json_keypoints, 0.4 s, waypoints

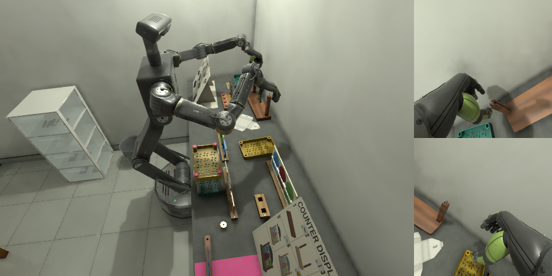R 594 -125 262, 3 0 -100, 100 5 3, 60, tips 15 9 124, 21 81 126, 4 85 125, -13 85 122, -27 85 110. L 661 322 234, 2 -3 -100, -100 2 -3, 22, tips 15 -21 125, 15 -73 125, 6 -44 74, -10 -40 66, -21 -39 60. Base. Camera 213 -1057 925, 2 72 -69, 99 -11 -8
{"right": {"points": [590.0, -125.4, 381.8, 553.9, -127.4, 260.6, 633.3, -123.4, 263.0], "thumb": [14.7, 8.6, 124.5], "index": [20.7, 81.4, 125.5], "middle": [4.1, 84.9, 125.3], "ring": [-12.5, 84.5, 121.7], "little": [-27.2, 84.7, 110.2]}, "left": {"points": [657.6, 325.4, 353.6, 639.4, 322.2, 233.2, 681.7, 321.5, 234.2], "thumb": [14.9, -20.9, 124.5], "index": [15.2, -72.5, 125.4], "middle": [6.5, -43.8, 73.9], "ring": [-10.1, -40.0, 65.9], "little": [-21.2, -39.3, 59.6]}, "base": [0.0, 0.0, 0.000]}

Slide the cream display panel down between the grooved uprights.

{"right": {"points": [584.4, -195.2, 369.1, 563.4, -196.2, 248.4, 612.0, -194.4, 249.8], "thumb": [14.9, 24.6, 124.5], "index": [20.7, 66.1, 125.5], "middle": [4.1, 65.9, 125.4], "ring": [-12.6, 65.6, 121.8], "little": [-27.3, 67.0, 109.1]}, "left": {"points": [657.5, 325.3, 353.7, 639.5, 322.1, 233.2, 681.5, 321.4, 234.3], "thumb": [15.2, -20.2, 124.6], "index": [15.2, -72.2, 125.4], "middle": [6.5, -43.9, 74.1], "ring": [-10.2, -40.3, 65.2], "little": [-21.6, -39.2, 59.0]}, "base": [-0.1, -0.2, 0.000]}
